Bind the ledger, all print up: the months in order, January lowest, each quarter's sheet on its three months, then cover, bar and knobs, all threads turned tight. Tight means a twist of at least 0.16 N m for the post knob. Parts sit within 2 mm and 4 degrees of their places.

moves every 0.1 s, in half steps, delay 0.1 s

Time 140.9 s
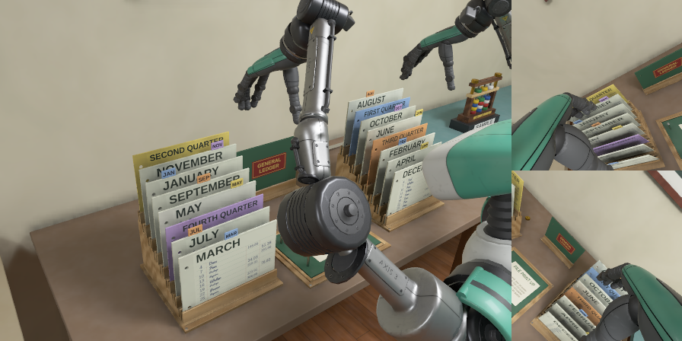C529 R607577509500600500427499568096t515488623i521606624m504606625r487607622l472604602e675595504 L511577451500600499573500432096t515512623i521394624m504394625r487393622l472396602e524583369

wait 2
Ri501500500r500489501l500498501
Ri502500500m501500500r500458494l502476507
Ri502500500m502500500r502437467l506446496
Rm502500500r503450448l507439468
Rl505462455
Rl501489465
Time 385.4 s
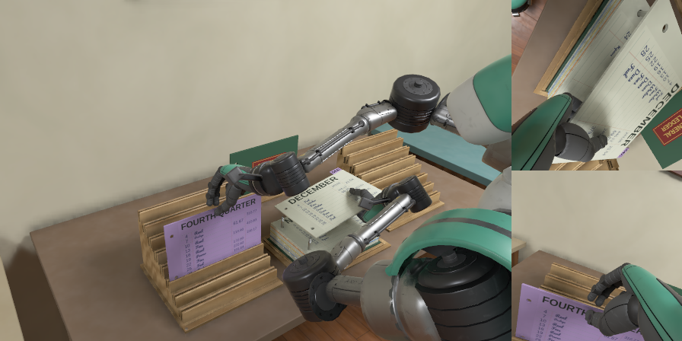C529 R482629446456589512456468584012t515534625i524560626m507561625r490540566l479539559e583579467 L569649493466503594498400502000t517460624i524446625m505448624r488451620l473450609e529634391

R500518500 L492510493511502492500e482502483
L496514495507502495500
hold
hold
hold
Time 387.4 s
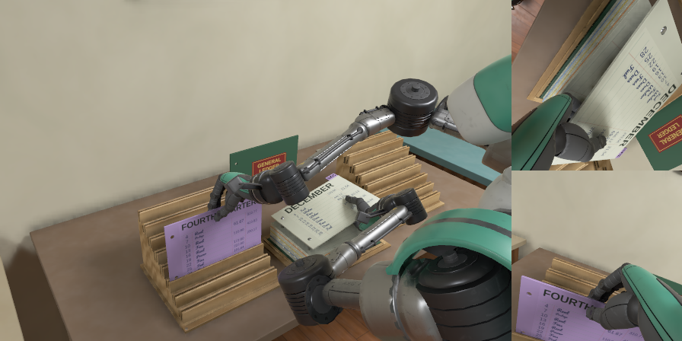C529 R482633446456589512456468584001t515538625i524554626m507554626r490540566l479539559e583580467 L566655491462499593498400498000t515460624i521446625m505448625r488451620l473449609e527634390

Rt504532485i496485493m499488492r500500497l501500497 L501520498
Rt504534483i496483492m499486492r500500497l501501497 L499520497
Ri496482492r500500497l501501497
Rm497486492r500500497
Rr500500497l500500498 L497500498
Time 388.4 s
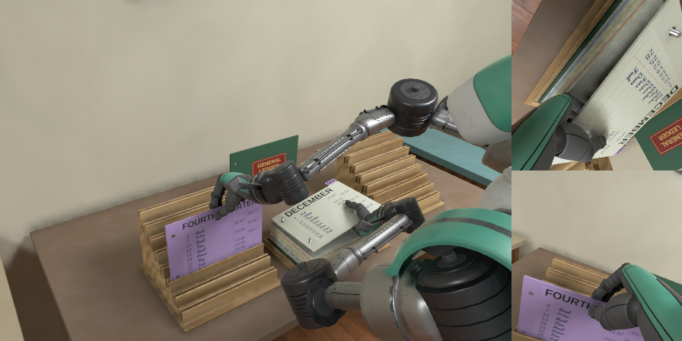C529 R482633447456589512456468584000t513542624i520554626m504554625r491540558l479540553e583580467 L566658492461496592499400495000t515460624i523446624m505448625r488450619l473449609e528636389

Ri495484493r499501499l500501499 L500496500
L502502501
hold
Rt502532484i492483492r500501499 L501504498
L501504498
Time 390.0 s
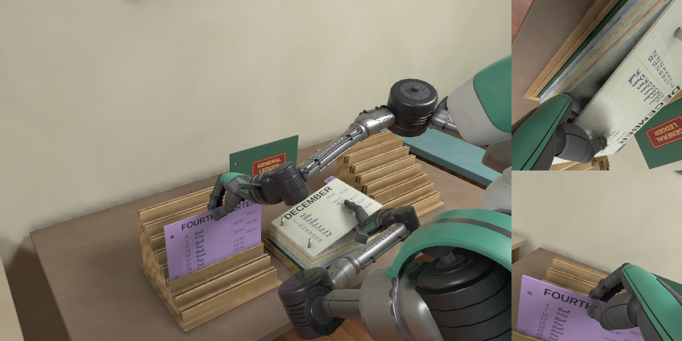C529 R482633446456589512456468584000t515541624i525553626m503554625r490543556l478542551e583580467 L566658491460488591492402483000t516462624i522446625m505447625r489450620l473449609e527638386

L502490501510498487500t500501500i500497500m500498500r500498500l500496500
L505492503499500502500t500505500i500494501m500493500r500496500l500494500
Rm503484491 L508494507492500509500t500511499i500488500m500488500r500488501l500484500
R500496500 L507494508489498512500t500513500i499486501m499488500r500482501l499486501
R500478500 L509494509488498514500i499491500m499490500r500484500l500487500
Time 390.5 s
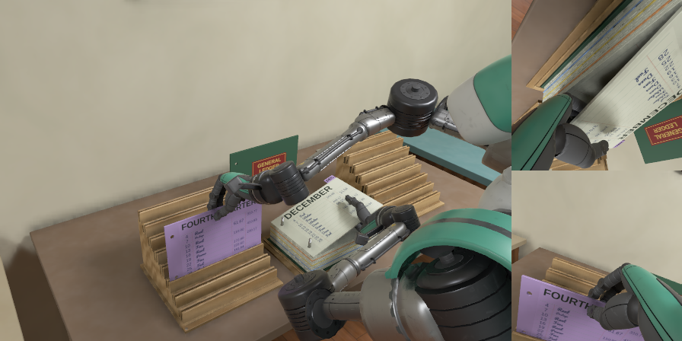C529 R482633446457589512456468584000t516541625i526553626m506553625r490543556l478542551e583580467 L566656492458486590486403479019t516470624i523436625m505437625r488439621l472436609e527639385

R500454500498500499500t501532483i493480490m498488493 L509494508488498514500i499496500m499494500r499487499l500493500
R503428504492496493500m497490494 L509494508486498513500i499499500m499496500r499497500
R510412510485492489500 L509494508486498513500r499501501l500498500
R529410526484492488500t502531484i496481490m497488493e543460533 L509494508488498514500r500504501e513492514
R552420538487494490500e560462545 L510494510489498512500e520488522
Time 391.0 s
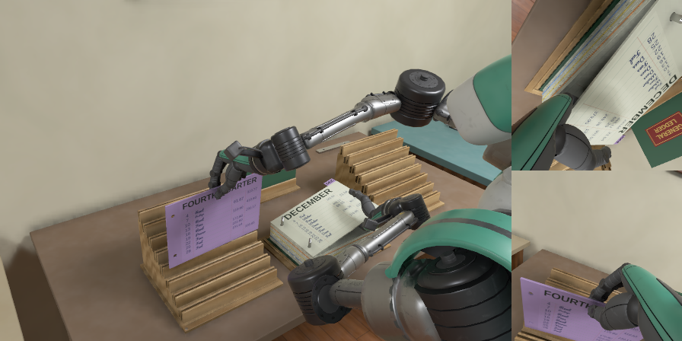C529 R483618447461592504452476584000t514542624i522553626m508555625r490543556l478542551e586576469 L569655494458492590498401490035t515477624i521428625m504428625r487427621l472427609e531636391

R568434550490496494500t504531484i497482491m498486492e575468554 L520494518491502509500m500501500r500501500
R579444556493496496500 L533494523494506506500
R582450558496498495500 L546496512499510502500i500502500
R582452558496498495500t505531484i497483492m496487493 L554498494499510497500i500501500
R582452558496498495500e587490537 L559500464498508495500
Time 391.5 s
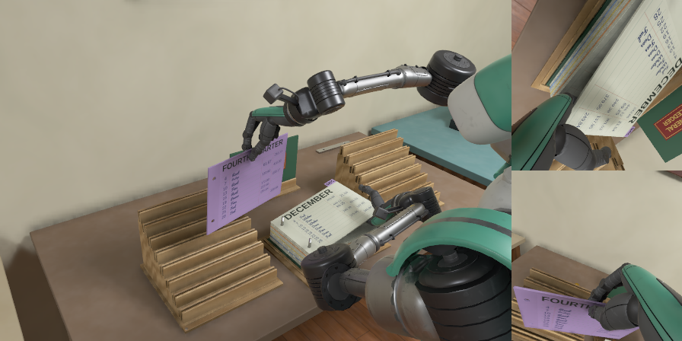C529 R502602460465594496448484584000t513542624i522552625m510555625r490543556l478542551e604569481 L577654497462494592504400495034t515478625i521428626m504428625r487428622l472426609e537633397

R582452558496498495500e590490532 L558502438496504495500e515530485
R583452556496498495500t506531485m495485492e588496527 L558502420497502498500e523548472
R583450556496498495500e587500521 L553500422501500503500e531558460
R582452558494498494500t507531484i494485493m497483491e583504515 L525488447511500509500e522546462
R580458558491498492500t510532484m502482490e576506511 L490476476522498514500e501530469
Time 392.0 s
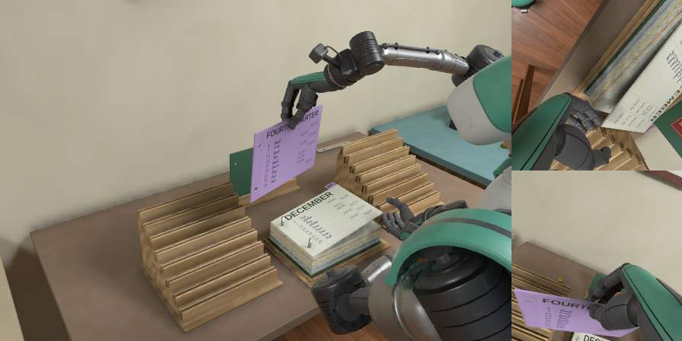C529 R524590475468594492446489584000t511541624i525550625m503555625r490543556l478542551e627567489 L591654481466495594502400496034t515478624i521429626m504428625r487428622l472426609e542642392

R566476553482498487500 L470466492528498520500e488520473
R551496545474500481500m499484491 L463466496529498521500e485518473
R534512533469500478500 L464470494529498521500e484516471
R523520524469498478500 L465478492531496522500e485518469
R518524521469498478500t509533483i494485492m496486493 L469482490531496522500e486518467
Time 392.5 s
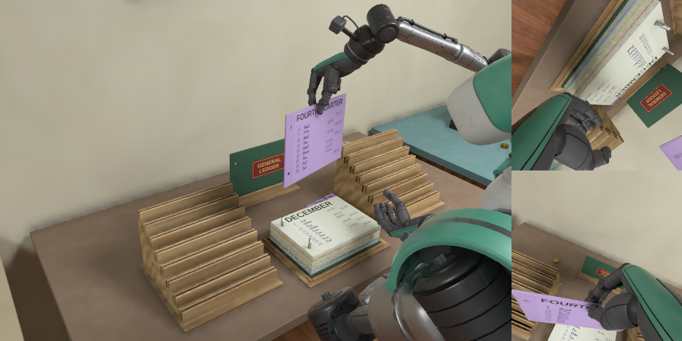C529 R538588485481594473446513583000t513541625i525550625m509554625r490543556l478542551e640570491 L583645479467468589519406473034t515478624i521429625m504428625r487428622l472426609e540648384

R519526520469500478500 L469488490530498524500e486516467
R519524520469500478500 L469490490528498523500e480506475
R517524519471498479500 L469490490529498521500
R512522516475498484500t511533483i497486493m495485491 L468490491531498522500
R509516512480500487500 L468488491531500522500
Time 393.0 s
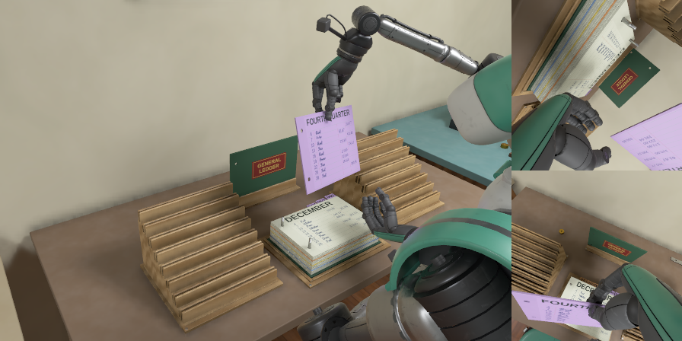C529 R544594490498585448450544574000t513541624i523550625m510554625r490543556l478542551e637573492 L575641476474439575537422450034t515478624i521429625m504428625r487428622l472426609e536650377

R506508506 L468490491529498521500
L471488491528498520500
Ri500486494 L476492493522498517500
R502498501 L482492495517500514500
L490496497509500508500
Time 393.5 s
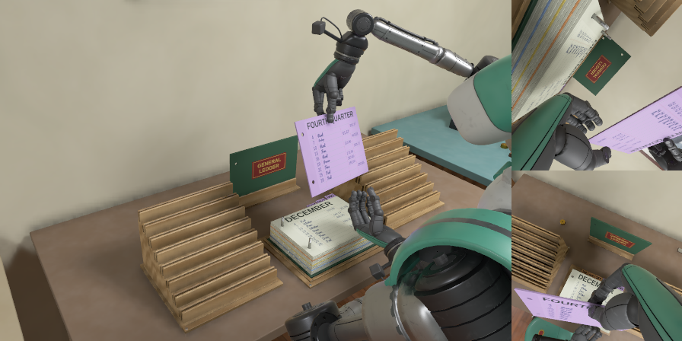C529 R545595490502582442452551571000t513541624i522551625m509554625r490543556l478542551e635574492 L569638473486420558549443434034t515478624i521429625m504428625r487428622l472426609e530648376

hold
hold
Rt511534483i496485493m495484491
L499496502502498501500t500497500i500503500m500502500r500503500l500503500
L494488519503492506500t500495500i500505500m500504500r500505500l500505500
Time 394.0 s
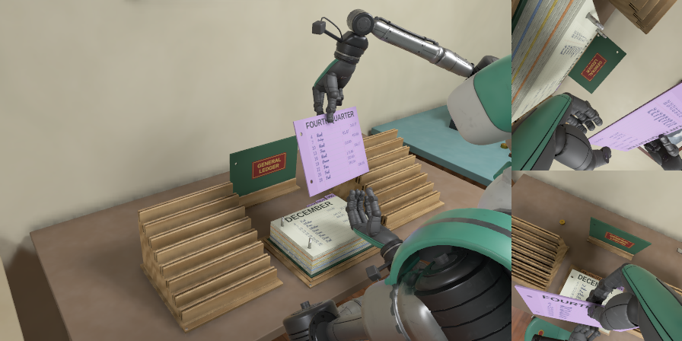C529 R545595491502582442452551571000t515541625i524551625m509554625r490543556l478542551e635574492 L568637473488418556550446433033t515477624i521429625m504429625r487428622l472426609e529647377

L487478539504484514500t499495500i500505500m500504500r500505500l500505500
L483470555503480520500t499495500i500506500m500504500r500505500l500505500
L483464559503480520500t500495500i500506500m500504500r500505500l500505500e534494533
Rt511534482m495483490 L484448557501486514500t500496500i500501500m500504500r500505500l500505500e532498525
L489438549t500496500m500504500r500505500l500505500
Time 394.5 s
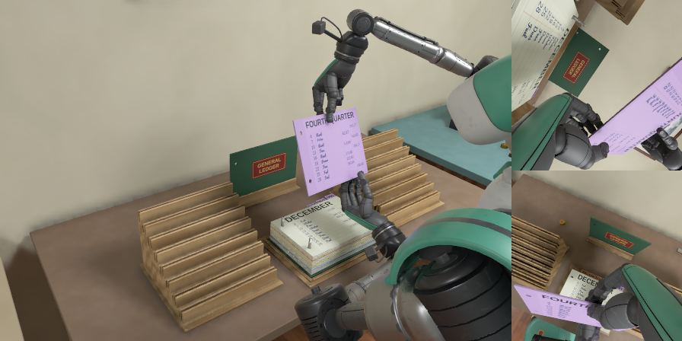C529 R545595491502582442452551571000t515541625i525551625m509554625r490543556l478542551e635574492 L564630485491415551566456439018t515470625i521438626m504435625r487436622l472434609e534645384

R499498497 L492436539499498502500t500495500m500504500r500505500l500505500
L495448529500500500500t500495500i500499500m500505500r500505500l500505500
R500500500498500499500 L497472517t500495500m500505500r500505500l500505500
L499490506t500495500m500505500r500505500l500505500
L500498500t500495500m500505500r500505500l500505500
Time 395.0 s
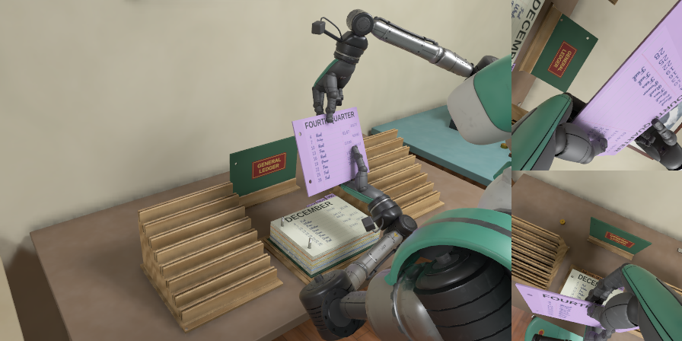C529 R545596491502581442452552571000t515541625i525551625m508554625r490543556l478542551e635574492 L563618492492415551568457440009t515463625i521436626m504442625r487444622l472442609e537642389

Lt500495500m500505500r500504500l500504500
Rt512534482 Lt500500499m500505500r500501500
Lt501492497i500504499m500501499r500499499l500498500
Lt502479492i500510497m501503498
Lt504469486i499515495m501506496r500500499
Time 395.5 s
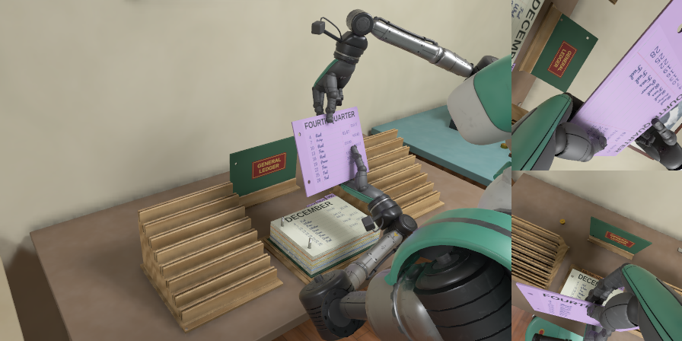C529 R545595491502581442452552571000t515541625i525551625m508554625r490543556l478542551e635574492 L563618492492415551568457440003t515460624i521438625m504446625r487446622l472446609e537642389

Rt510527488i495489495m497487493 Lt504470485i499513495m501509495r501505498
Rt503510497i498496498m499496498 Lt503473486m500512494r501507497
R501498498t500499500i501500500m500501500
Ri501501500m501502500 Li500512495
Rt500499500i500501500m501502500 Lr501505498
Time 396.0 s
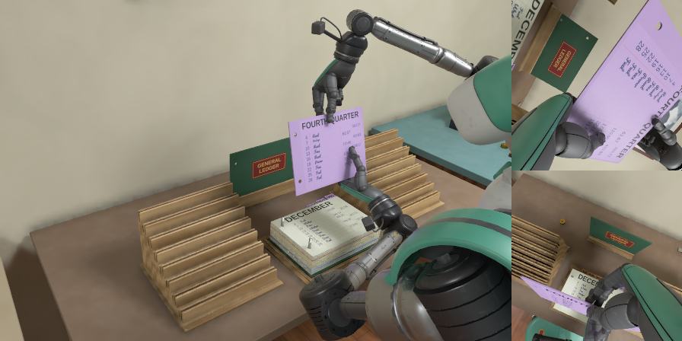C529 R545595491502581442452552571000t515538625i526552626m508555625r490543556l478542551e635574492 L563618492492415551568458440000t515455623i520442624m503445625r487446621l472444609e537642389

Rt500499500i500502500m500502500
Rt500495499i500505499m500505500r500499501l500499501
Rt500490499i501512500m499509500r500499502
Rt500492499i498512499m499508500r500498506l500498505
Rt500495500i498509499m498505500r500499504l501499504
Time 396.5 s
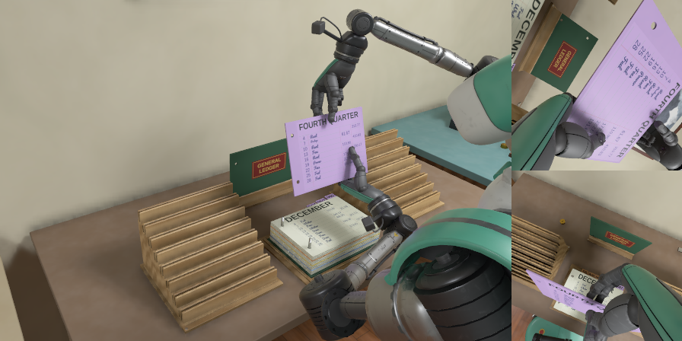C529 R545595491502581442452552571012t515534625i526560625m508562625r490542557l478541552e635574492 L563618492492415551568458440000t516455623i521442624m502446625r488447621l472444609e537642389

Ri498502499l501498504 Lt502474487i499513495
Ri499498500r500500502l501499504
Ri500497501
Ri500497501r500500502
R500498500r500500502
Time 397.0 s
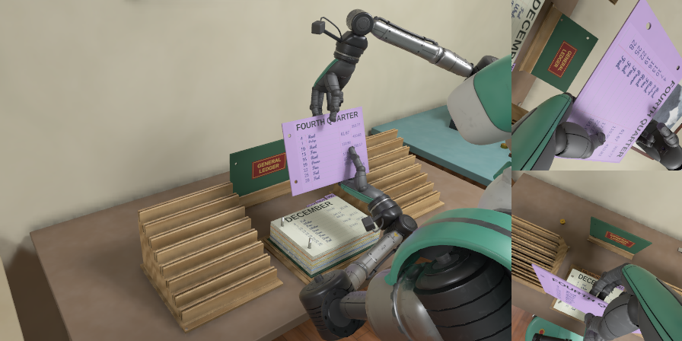C529 R545595491502581442452552571023t515529625i524566625m506567625r490541563l479539559e635574492 L563618492491415551568457440000t516455623i520441624m502446625r488448621l472444609e537642389

R500488509r500500502
R498472520i499498500m500498500r500500502 L501502498t501475487m502511494
R496452537502500501500r500500502l500500501 L504522489497500498500
R491448552506500501500i500498499m500498500 L507542479491502492500
R474484566517498503500 L512542484484504484500t500475487i500515494r500501500
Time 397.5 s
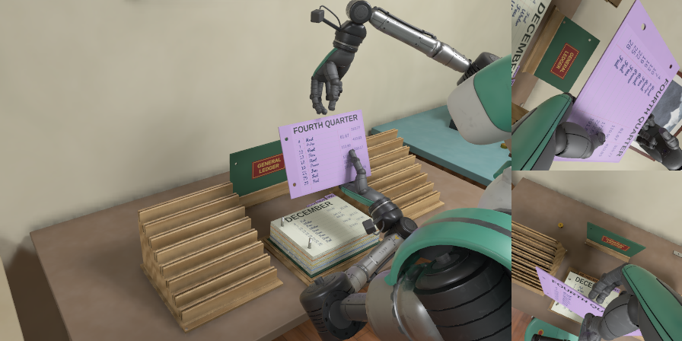C529 R544589496502582442452551571021t515529625i523564626m506565625r490541565l479539560e632572492 L563621491491416553567456441000t516455623i520441624m503446625r488450620l472444609e537643388

R456532574528496504500i500501500 L513532493478504478500
R446564575535496503500e470508497 L513524501475504475500
R445574574537496504500 L511522504473504474500r500499500
R444576572537496507500 L510520503473504474500
R444576572537496507500 L510520503474506476500e502500501
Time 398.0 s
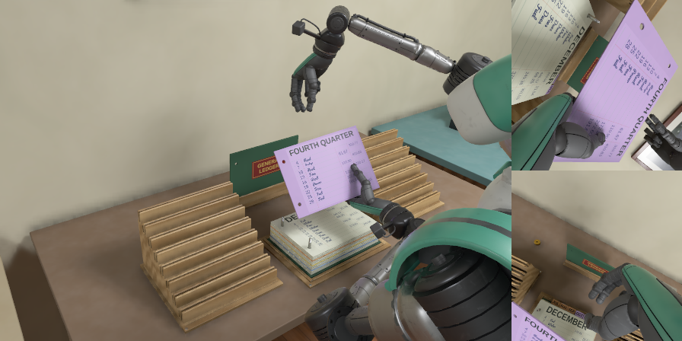C529 R532599516501593464448531580021t515529625i523564626m506564625r490541566l479539560e623572490 L566630491477432569554432450000t516455623i520441624m503446625r488449620l472444609e539648383

R444576572537496507500 L511520504474506476500t499476488r500501500e492490509
R445576570537496507500 L509520505474504476500e488484516
R446576568537496507500 L509520505473504474500e490484517
R450570564536496506500 L509518505473504474500e490482517
R460558551528498507500 L511518504473504474500e492480518
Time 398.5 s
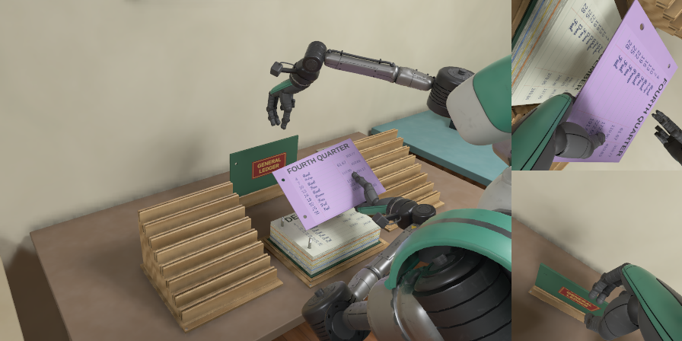C529 R518618536497600495444503583021t515529625i523564626m506564625r490541566l479539560e614579489 L568637492468456584534412467000t516455623i520441624m503446625r488449621l472444609e538646385

R471544536520498505500 L509520505473504474500e491478520
R484524521 L509520505473504475500e489476519
L509518505473504475500r500499500e489476519
R500500500503500502500 L510516506475506475500e489474519
L510516506477506476500e488474516
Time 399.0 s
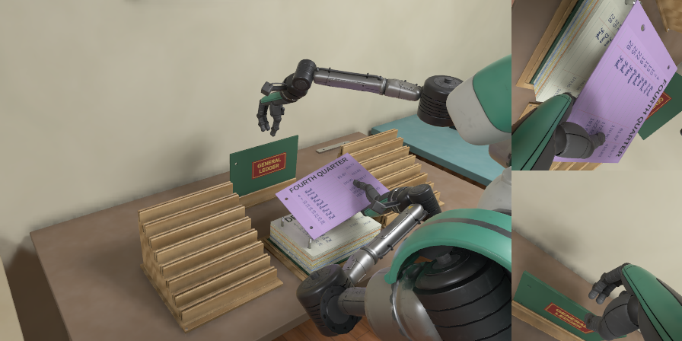C529 R513625543495600506444492582021t515529625i523564626m506564625r490541566l479539560e608584487 L570643494464485592512401489000t516455623i520441624m503446625r488449621l472444609e536641390

L506514506479504479500t498476488r500501500e492478514
L503512504483502486500e496484511
L501506503491502492500e498492508
hold
L500500500t498477488i500516493r500499500
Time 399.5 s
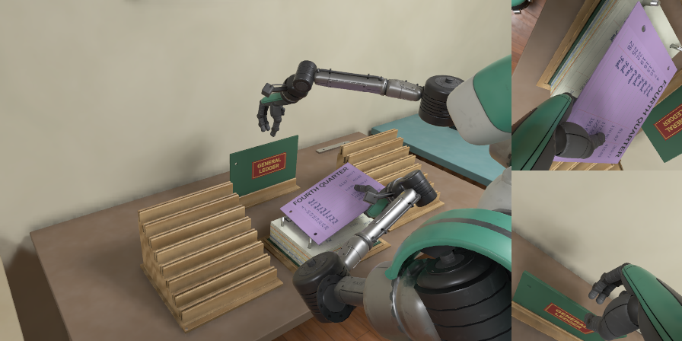C529 R513626543495600507444491582021t515529625i523564626m506564625r490541566l479539560e609584488 L572647495466503594498400502000t515455623i520441624m503446625r488450621l472444609e534636393

hold
L501500498
hold
Lt497477488r500501500
L501500498
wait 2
Lr500499500
hold
R496510503 L500498500496498503500e500488509
R493526508 L502498501493494508500t497477489r500501500e503472523
